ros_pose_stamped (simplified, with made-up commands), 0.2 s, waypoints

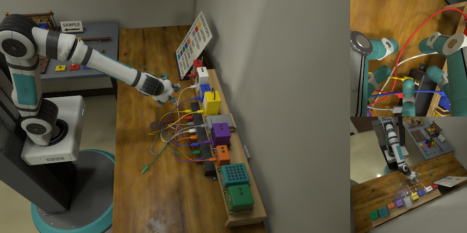R 586 134 119, 36 53 -77, 89 -44 12, 52, tips 0 -34 147, 32 -10 147, 20 27 146, -20 27 146, -32 -11 147. Base. Camera 509 -632 906, 9 62 -78, 99 -13 1
pose: {position: {x: 0.5858, y: 0.1338, z: 0.1191}, orientation: {x: -0.787, y: -0.515, z: -0.314, w: 0.129}}
gripper: {position: 0.0515}
thumb: {thumb_x: 0.0000, thumb_y: -0.0338, thumb_z: 0.1466}
index: {index_x: 0.0322, index_y: -0.0102, index_z: 0.1467}
middle: {middle_x: 0.0199, middle_y: 0.0270, middle_z: 0.1465}
ring: {ring_x: -0.0199, ring_y: 0.0274, ring_z: 0.1463}
little: {little_x: -0.0322, little_y: -0.0107, little_z: 0.1465}
base: {forward: 0.0000, left: 0.0000, turn_left: 0.000}

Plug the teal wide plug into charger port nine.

pose: {position: {x: 0.5860, y: 0.1578, z: 0.1187}, orientation: {x: -0.703, y: -0.635, z: -0.298, w: 0.112}}
thumb: {thumb_x: 0.0000, thumb_y: -0.0333, thumb_z: 0.1466}
index: {index_x: 0.0318, index_y: -0.0101, index_z: 0.1467}
middle: {middle_x: 0.0198, middle_y: 0.0268, middle_z: 0.1464}
ring: {ring_x: -0.0196, ring_y: 0.0270, ring_z: 0.1462}
little: {little_x: -0.0321, little_y: -0.0107, little_z: 0.1466}
base: {forward: 0.0000, left: -0.0001, turn_left: 0.000}
